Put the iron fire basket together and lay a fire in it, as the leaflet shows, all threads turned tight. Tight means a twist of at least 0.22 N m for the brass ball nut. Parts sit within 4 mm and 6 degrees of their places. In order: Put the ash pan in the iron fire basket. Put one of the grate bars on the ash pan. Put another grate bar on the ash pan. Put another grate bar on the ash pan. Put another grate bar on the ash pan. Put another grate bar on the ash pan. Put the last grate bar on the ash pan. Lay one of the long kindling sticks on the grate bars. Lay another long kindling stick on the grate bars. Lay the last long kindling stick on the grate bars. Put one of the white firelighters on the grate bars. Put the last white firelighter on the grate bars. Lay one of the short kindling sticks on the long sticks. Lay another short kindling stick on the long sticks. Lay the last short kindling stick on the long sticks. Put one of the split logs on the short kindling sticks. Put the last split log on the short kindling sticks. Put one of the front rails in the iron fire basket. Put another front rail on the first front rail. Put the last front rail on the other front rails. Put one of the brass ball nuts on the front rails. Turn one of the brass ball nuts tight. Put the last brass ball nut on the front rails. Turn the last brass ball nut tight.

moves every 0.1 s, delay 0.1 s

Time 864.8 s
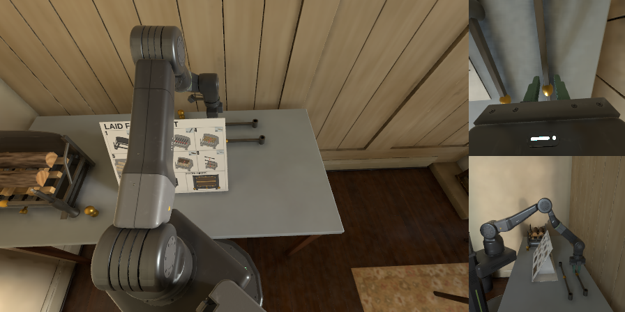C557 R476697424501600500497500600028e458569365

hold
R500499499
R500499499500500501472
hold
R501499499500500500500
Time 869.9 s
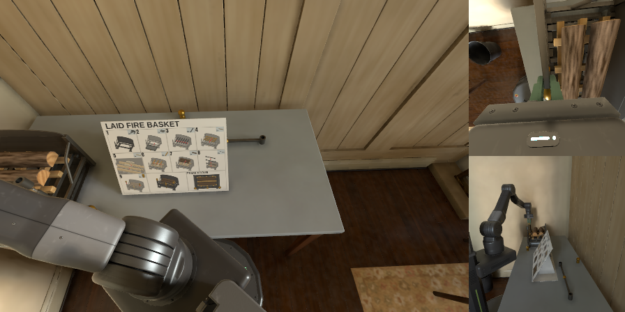C557 R301642316500600500498500600012e376539283

hold
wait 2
R502497501
R503497501
R503497501
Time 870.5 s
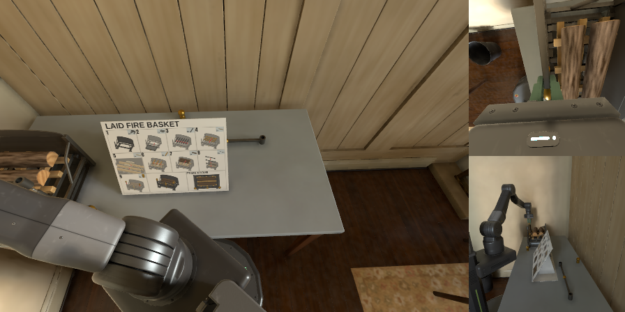C557 R301641317500600500498500600012e376539284

hold
hold
R502504499501500499500
R502511498
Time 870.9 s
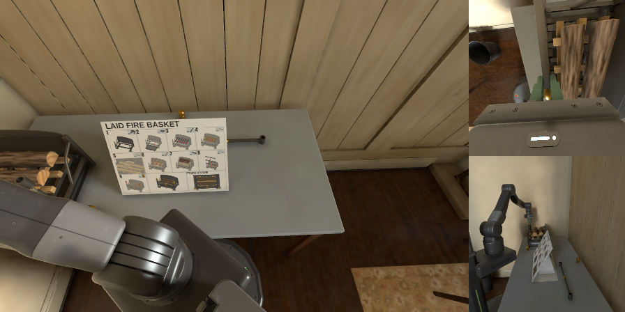C557 R301642317500600500498500600012e376539283

R502513497500500499500
R502511498
R502510499500500499500
R502508500
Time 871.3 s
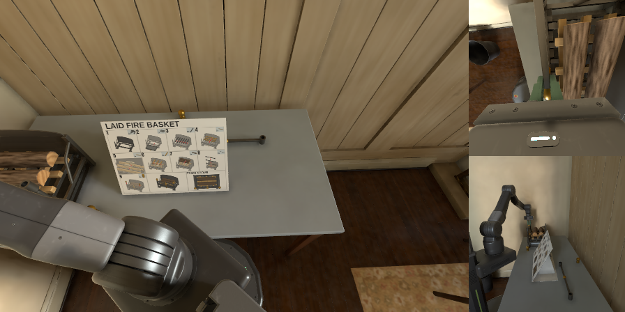C557 R302648316501600500498500600012e374542283

R502508500
R502510500
R502517500
R502522500
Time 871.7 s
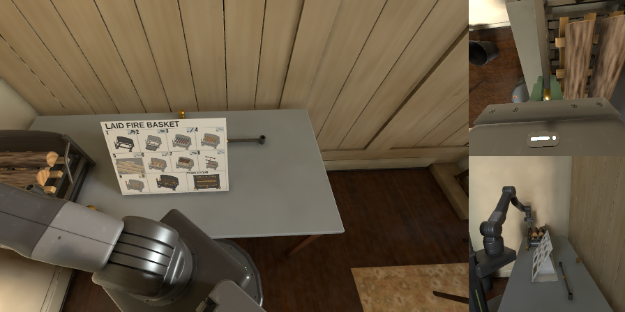C557 R301653316501600500498500600012e372545284

R502525500
R502524500
R502518500
R502510500
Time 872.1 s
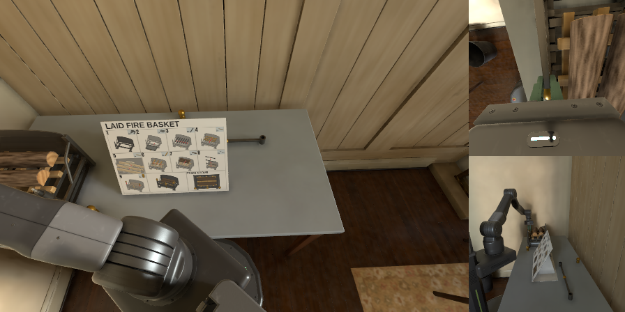C557 R302665316501600500498500600012e368550285

R502503500
hold
hold
R501498500
hold
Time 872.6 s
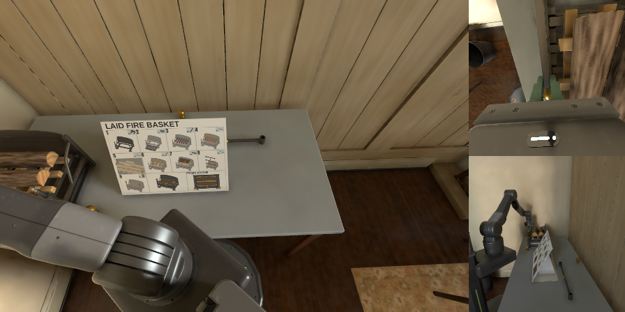C557 R301666316501600500498500600012e368551285

hold
hold
R501497500
hold
hold
hold
R502499500500500500511
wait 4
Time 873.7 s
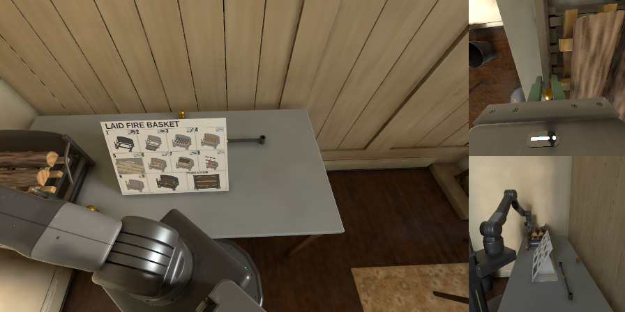C557 R301666316501600500498500600023e367551285

hold
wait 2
R501487500
R502474501
R507460506
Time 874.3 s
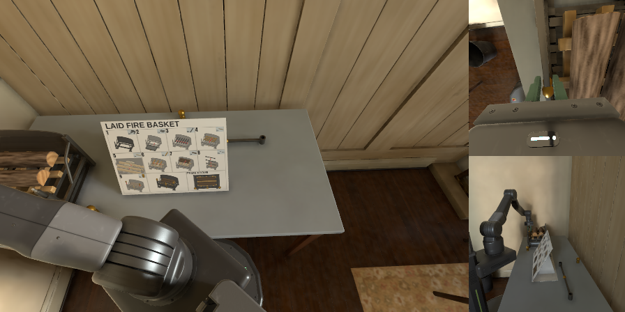C557 R302661316501600500498500600023e369548284

R514454513
R525459525
R536471536
R543482544
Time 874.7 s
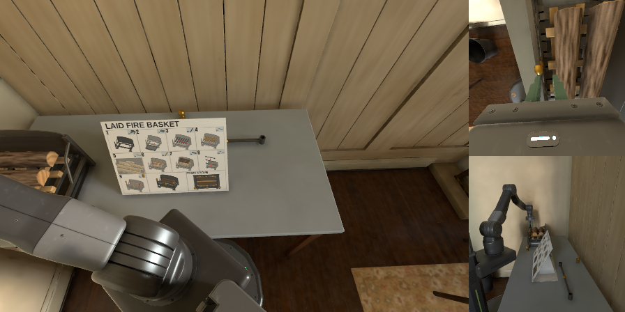C557 R311645326501600500498500600023e379537289

R546488547500500500505
R546492548
R546492548
R546492548
